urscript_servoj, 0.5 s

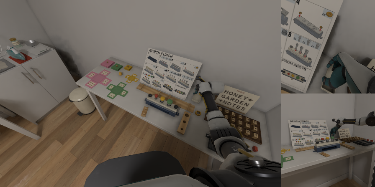R joints 22 33 66 24 -52 38, 546 -525 875, 21 22 -95, 73 -68 0, 20, tips 15 22 124, 15 71 126, 6 43 74, -10 40 66, -21 39 60. Torso joints 419. Base. Camera 66 -15 1517, 63 -11 -77, -17 -99 0
servoj([0.3898, 0.5824, 1.1524, 0.4169, -0.9019, 0.6623])
rq_move(202)
set_thumb([0.015, 0.022, 0.124])
set_index([0.015, 0.071, 0.126])
set_middle([0.006, 0.043, 0.074])
set_ring([-0.010, 0.040, 0.066])
set_little([-0.021, 0.039, 0.060])
set_torso([0.419])
set_base([0.000, 0.000, 0.0000])

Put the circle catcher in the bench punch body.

servoj([0.3915, 0.5817, 1.1502, 0.4162, -0.9017, 0.6617])
set_index([0.015, 0.070, 0.125])
set_base([0.000, -0.001, 0.0000])
